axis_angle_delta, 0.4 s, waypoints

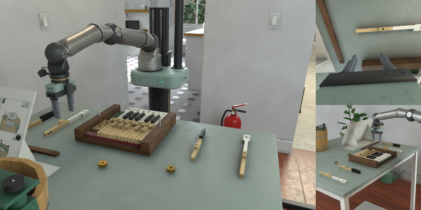R 771 -44 101, 0 0 -100, -100 -2 0, 68. Base. Camera 1494 625 464, -87 -34 -34, -36 93 0

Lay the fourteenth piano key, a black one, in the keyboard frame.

position: 0.0 0.0 0.0
base: 0.0 -11.4 0.0
